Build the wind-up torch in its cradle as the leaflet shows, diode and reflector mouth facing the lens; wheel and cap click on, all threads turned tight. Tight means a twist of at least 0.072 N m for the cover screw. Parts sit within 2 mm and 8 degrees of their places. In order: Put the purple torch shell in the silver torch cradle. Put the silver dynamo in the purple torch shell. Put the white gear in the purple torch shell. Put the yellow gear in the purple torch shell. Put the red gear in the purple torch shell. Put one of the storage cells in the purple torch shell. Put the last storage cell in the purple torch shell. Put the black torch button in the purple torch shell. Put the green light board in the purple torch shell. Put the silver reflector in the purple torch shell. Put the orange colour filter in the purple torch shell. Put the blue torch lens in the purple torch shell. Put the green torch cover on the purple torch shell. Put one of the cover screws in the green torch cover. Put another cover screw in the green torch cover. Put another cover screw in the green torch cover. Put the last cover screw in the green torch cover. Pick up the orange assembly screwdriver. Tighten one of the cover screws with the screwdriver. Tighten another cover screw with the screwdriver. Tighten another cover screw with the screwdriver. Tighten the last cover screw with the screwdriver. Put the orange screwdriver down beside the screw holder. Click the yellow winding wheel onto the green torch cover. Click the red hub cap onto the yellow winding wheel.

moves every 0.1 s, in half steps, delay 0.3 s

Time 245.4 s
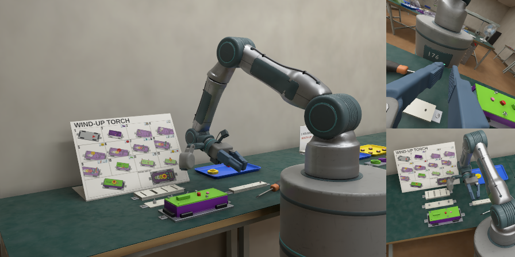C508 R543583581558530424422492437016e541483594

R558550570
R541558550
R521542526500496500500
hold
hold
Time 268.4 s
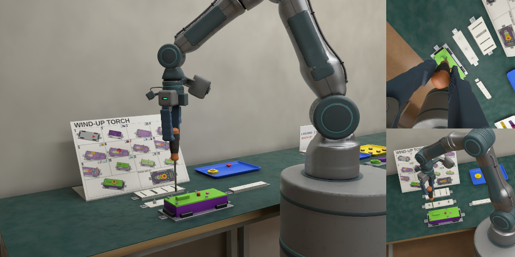C508 R485552549500600500536500593032e564437535

R479504491
R472508488500498500500
R476510487
R486508491
R497506497499500502500
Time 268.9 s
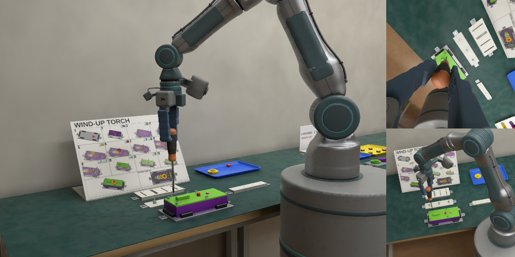C508 R482553548501600500536500593032e563438535

R502504500
R504506501
hold
hold
R514502497500550500500
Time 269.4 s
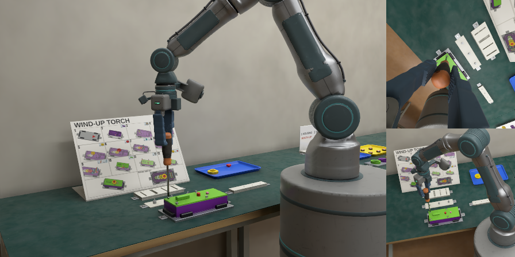C508 R479555547500600500535500594032e559439535

R523502492500600500500
R526502488500626500500
R521502485498626499500
R514502482496628499500
R512502481496628499500
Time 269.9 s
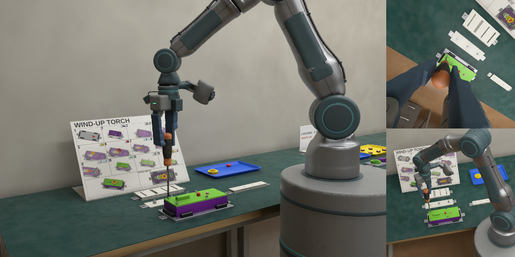C508 R482555546499600501572500570032e561439535

R507502480496628501500
R504500481496626501500
R497500480497626503500
R493500481497626503500
R490500484497628503500
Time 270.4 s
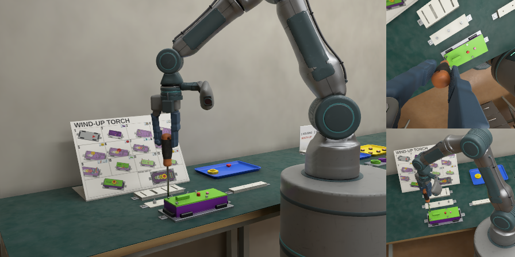C508 R484556542500600502594500465032e562438533

R487500489497628505500
R484500492497628505500
R483500496499626504500
R482500500501626504500
R483500504501626504500
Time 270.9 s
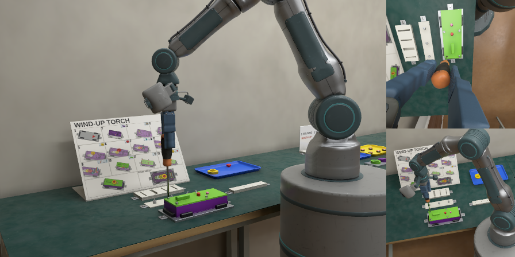C508 R482556538502600500510500400032e560439532

R486500510501628504500
R489500513501628504500
R492500516502628501500
R494500518502626501500
R498500517502626501500
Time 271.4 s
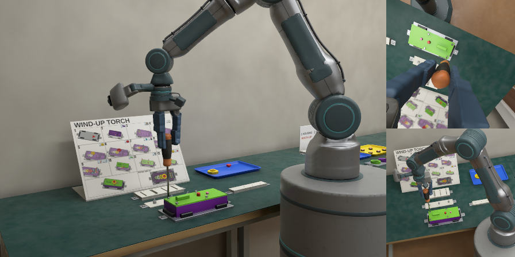C508 R477556539501600499415500448032e557440532

R501500514502618501500
R502500508502578500500
R503500503502532500500
hold
hold
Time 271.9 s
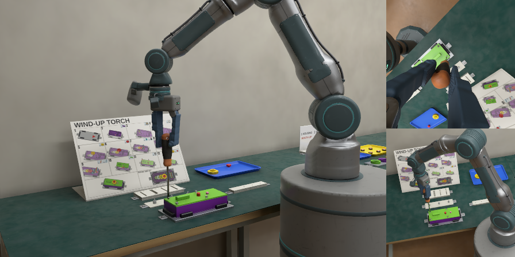C508 R475556543500600499413500550032e556441534

R504490499
R503482497500492500500
R505482488500450500500
R508490482500404500500
R509496479500378500500
